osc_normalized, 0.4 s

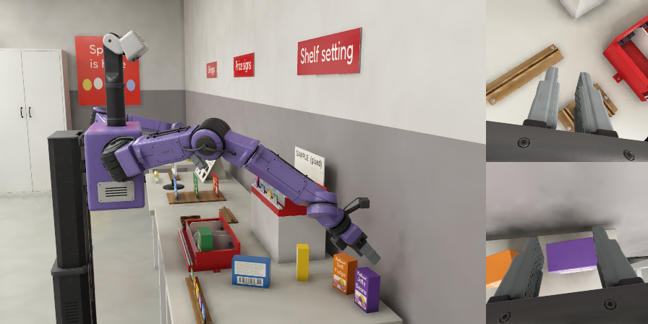R 716 -496 157, 69 5 -72, 7 -100 0, 54. L 402 432 249, 49 -50 -71, -71 -70 0, 20. Base. Camera 104 -1560 628, 23 96 -18, 97 -24 0

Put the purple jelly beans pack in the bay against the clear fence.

[0.094, 0.007, -0.243, 0.011, -0.006, -0.023, -0.99, 0.000, 0.000, 0.000, 0.000, 0.000, 0.000, 0.56, 0.000, 0.000, 0.000]
